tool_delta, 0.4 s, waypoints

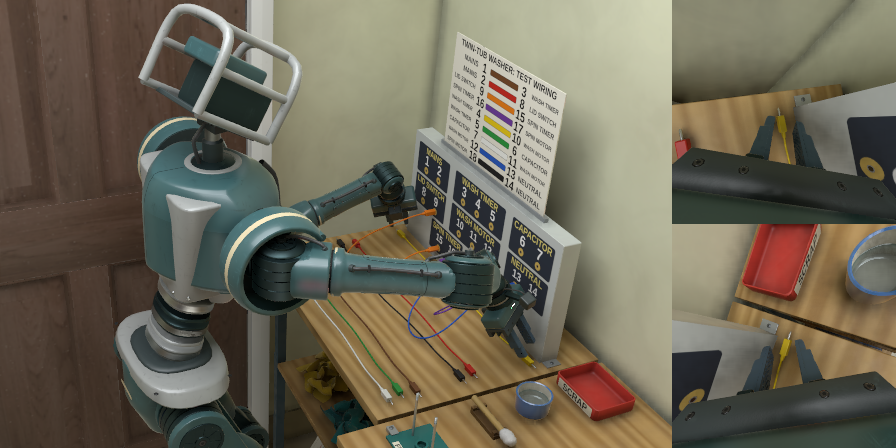R 446 1098 1460, 54 84 -8, -51 25 -82, 32. L 213 1097 1969, 22 83 51, 97 -26 0, 27. Base. Camera 1149, 2 49 87, 100 -5 0

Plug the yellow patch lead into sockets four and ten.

R498498508500500500500 L496501508500500499500 B500500500
